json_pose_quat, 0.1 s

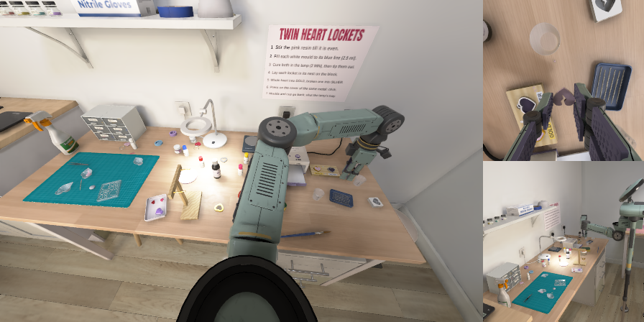R 702 -397 76, 0 0 -100, -97 24 1, 27. Base. Head 4 45. Camera 237 6 581, 70 5 -71, 7 -100 0
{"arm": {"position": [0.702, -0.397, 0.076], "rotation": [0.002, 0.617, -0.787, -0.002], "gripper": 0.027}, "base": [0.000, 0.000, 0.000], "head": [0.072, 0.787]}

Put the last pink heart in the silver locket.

{"arm": {"position": [0.728, -0.392, 0.074], "rotation": [-0.002, 0.456, -0.890, 0.000], "gripper": 0.024}}
